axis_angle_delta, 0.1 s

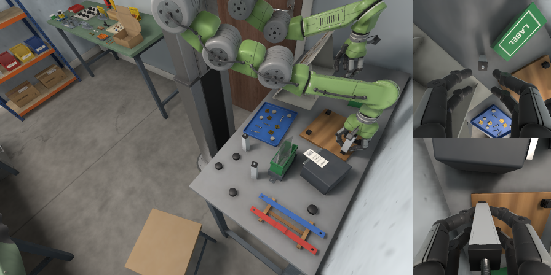R 592 39 63, -2 1 -100, -99 11 2, 14, tips 18 -14 145, 18 16 145, -18 4 141, -18 -4 141. L 438 319 150, 0 0 -100, 75 -66 0, 36, tips 18 26 146, 18 -26 146, -18 -26 146, -18 26 146. Base. Camera 601 -597 817, -51 36 -78, 74 65 -18

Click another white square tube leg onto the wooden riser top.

right position: 0.0 -0.3 0.0; rotation: -0.27 -0.12 -0.96 0.1; gripper: 0.0; thumb: 0.0 3.9 -2.8; index: 0.0 -5.4 -4.8; middle: 0.0 -4.1 -3.7; ring: 0.0 4.1 -3.7
left position: 0.0 -0.1 0.1; gripper: 3.6; thumb: 0.0 0.0 0.0; index: 0.0 0.0 0.0; middle: 0.0 0.0 0.0; ring: 0.0 0.0 0.0
